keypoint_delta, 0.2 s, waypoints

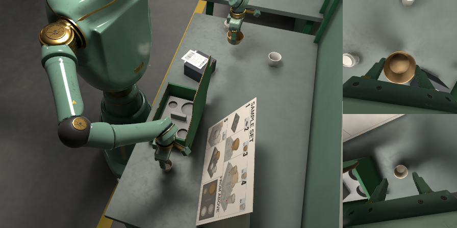R -38 1069 521, 0 100 0, -29 0 -96, 66. L 293 1019 1141, 9 100 -2, -37 1 -93, 75. Base. Camera 1155, -1 83 56, 100 2 0

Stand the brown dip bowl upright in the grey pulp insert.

R499500500502500499502500500 L429482435469501515492502493 B500500501
